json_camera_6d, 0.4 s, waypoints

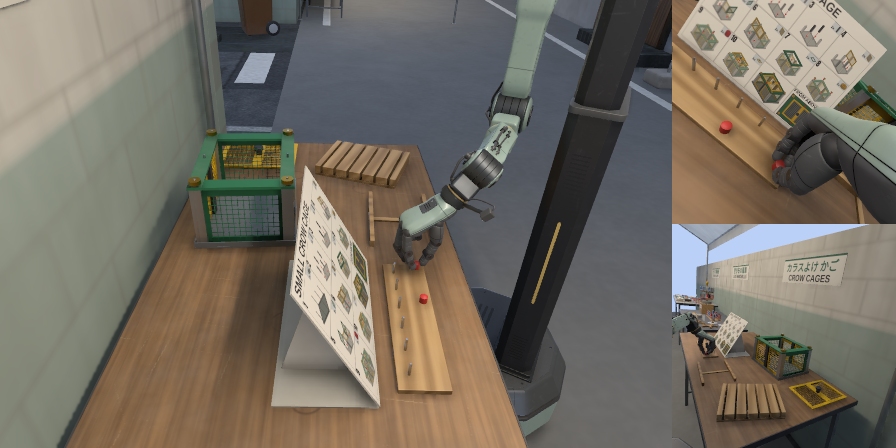R 192 86 1145, -3 84 55, -99 3 -10, 8, tips 19 40 149, 32 67 151, 9 67 150, -13 49 74. Base. Camera 737, 3 -84 -55
{"arm": {"position": [0.192, 0.086, 1.145], "rotation": [0.095, 0.547, -0.831, -0.995, 0.027, -0.096], "gripper": 0.008, "thumb": [0.019, 0.040, 0.149], "index": [0.032, 0.067, 0.151], "middle": [0.009, 0.067, 0.150], "ring": [-0.013, 0.049, 0.074]}, "base": [0.000, 0.000, 0.000]}

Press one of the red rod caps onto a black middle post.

{"arm": {"position": [0.163, 0.033, 1.134], "rotation": [0.095, 0.548, -0.831, -0.995, 0.027, -0.096], "gripper": 0.000, "thumb": [0.022, 0.056, 0.144], "index": [0.029, 0.057, 0.147], "middle": [0.007, 0.061, 0.147], "ring": [-0.013, 0.050, 0.069]}, "base": [0.000, 0.000, 0.000]}
